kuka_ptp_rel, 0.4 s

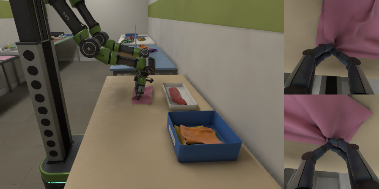R joints -4 23 54 36 -99 77, 520 -132 34, -21 -6 -98, 34 -94 -1, 0, tips 0 -7 145, 12 4 147, -12 4 146. L joints -9 22 55 42 -85 99, 528 74 34, -25 -1 -97, 4 -100 0, 0, tips 0 5 145, 12 -5 146, -12 -7 146. Torso joints 732. Base. Camera 497 -1219 524, 4 91 -40, 100 -5 0

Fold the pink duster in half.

R: PTP_REL {A1 0.06, A2 0.02, A3 -0.24, A4 0.24, A5 0.21, A6 -0.30}
L: PTP_REL {A1 -0.02, A2 0.06, A3 -0.18, A4 0.01, A5 0.10, A6 -0.07}
